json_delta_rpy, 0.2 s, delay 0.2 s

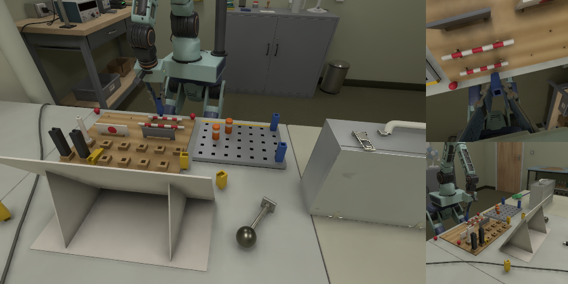R 320 -21 90, -30 -6 -95, 19 -98 0, 23. Base. Camera 1054 395 533, -76 -18 -63, -26 97 3

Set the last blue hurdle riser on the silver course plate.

{"arm": {"position": {"x": 0.7, "y": 21.2, "z": 21.9}, "rotation": {"roll": 0.0, "pitch": -0.1, "yaw": -0.5}, "grip": 0.09}}
